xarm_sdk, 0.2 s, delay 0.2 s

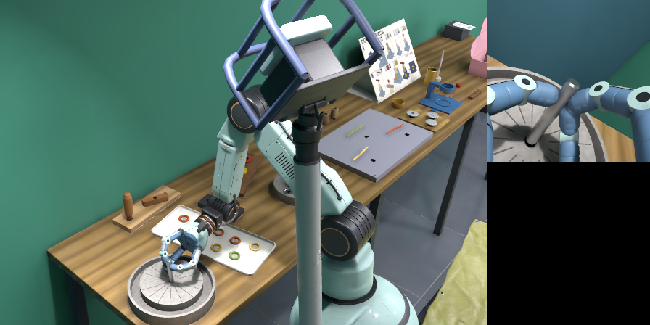R 303 301 112, -13 98 -17, 99 13 3, 7, tips 0 -19 133, 6 5 131, -6 4 132. Base. Camera -550 981 1140, 55 -63 -54, -73 -68 4
arm.set_servo_cartesian([303.3, 301.4, 112.1, 170.1, -79.8, 107.5])
arm.set_gripper_position(41)
arm.move_thumb(0.0, -18.7, 132.8)
arm.move_index(6.3, 4.7, 131.5)
arm.move_middle(-6.4, 4.3, 132.0)
base.move(0.0, 0.0, 0.0)

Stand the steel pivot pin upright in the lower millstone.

arm.set_servo_cartesian([303.8, 299.0, 108.0, 171.9, -75.3, 105.8])
arm.set_gripper_position(0)
arm.move_thumb(0.0, -14.1, 130.3)
arm.move_index(2.5, 1.9, 129.1)
arm.move_middle(-2.5, 1.6, 128.6)
